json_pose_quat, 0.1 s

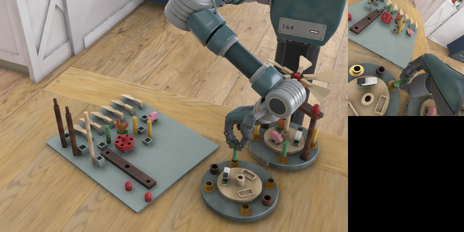R 467 -50 97, 2 -1 -100, -40 -91 0, 4, tips 16 37 125, 24 56 126, 7 56 126, -10 43 56, -22 41 51. Base. Camera 1322 144 869, -72 -32 -62, -40 92 0
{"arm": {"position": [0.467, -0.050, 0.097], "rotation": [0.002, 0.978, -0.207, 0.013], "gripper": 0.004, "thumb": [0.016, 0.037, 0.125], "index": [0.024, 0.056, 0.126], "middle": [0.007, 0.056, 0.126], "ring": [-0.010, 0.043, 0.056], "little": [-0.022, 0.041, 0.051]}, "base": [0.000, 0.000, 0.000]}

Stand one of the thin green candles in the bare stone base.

{"arm": {"position": [0.468, -0.049, 0.096], "rotation": [0.006, 0.978, -0.206, 0.005], "gripper": 0.000, "thumb": [0.016, 0.050, 0.120], "index": [0.023, 0.051, 0.123], "middle": [0.006, 0.048, 0.122], "ring": [-0.010, 0.042, 0.056], "little": [-0.021, 0.041, 0.051]}}
